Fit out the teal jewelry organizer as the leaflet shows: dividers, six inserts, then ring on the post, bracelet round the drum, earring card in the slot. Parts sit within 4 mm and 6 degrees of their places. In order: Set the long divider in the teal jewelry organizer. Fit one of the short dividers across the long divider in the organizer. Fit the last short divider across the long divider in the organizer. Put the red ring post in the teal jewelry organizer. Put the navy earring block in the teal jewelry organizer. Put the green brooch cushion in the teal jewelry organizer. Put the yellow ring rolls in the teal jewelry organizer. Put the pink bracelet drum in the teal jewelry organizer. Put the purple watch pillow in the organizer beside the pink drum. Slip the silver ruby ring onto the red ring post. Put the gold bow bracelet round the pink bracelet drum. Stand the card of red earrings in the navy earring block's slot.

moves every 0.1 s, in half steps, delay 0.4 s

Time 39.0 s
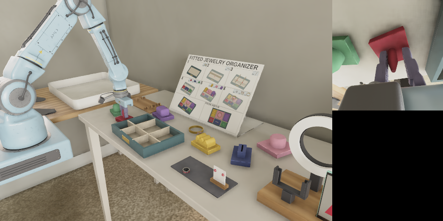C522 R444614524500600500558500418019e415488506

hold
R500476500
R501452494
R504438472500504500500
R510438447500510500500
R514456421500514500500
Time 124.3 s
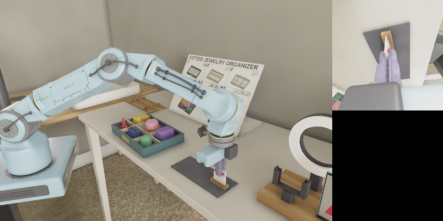C522 R534610399500600500422500437002e464537434

R500444500
R499420498
R495416504
R473430529
R448456556500502500500
R432478575e446418573
R423490580e441426576
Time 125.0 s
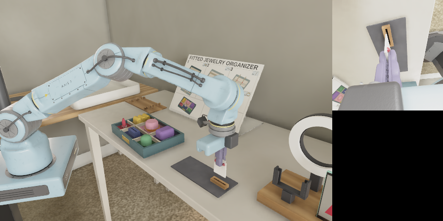C522 R534599399500600500422500437002e462533433

R420496588500502500500
R418500588
R418500588499502503500
R418500588499502503500
R418500588500502500500
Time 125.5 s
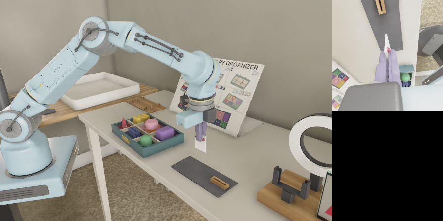C522 R520588414501600500422501438002e449513447

R418500588500502500500
R417500591500502500500
R420500588
R420502583501502502500
R426502581501502502500
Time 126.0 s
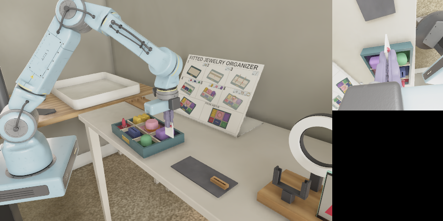C522 R497588438501600500420501440002e429498461

R434504574500502500500
R441508565500502500500
R454520549
R473530529
R488530513
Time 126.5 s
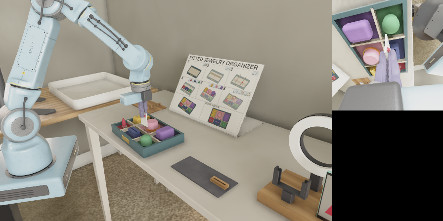C522 R474588461501600499419500441002e408489468

R496524506
R498518501
R500514500
R502508499
hold
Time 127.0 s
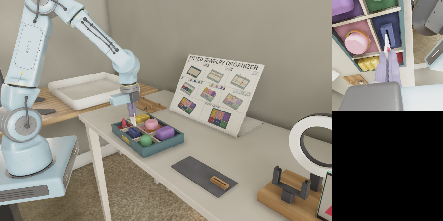C522 R464593472501600499419500442002e403488471

hold
R500500500501500502500
R501502497509500507500
R503504497518500513500
R503504497514500510500
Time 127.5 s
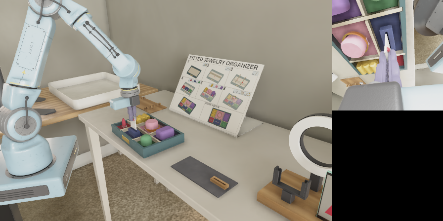C522 R463597472501600499419500442002e405489472

R500504500506500504500
R500504500
hold
R500504500
R499504498
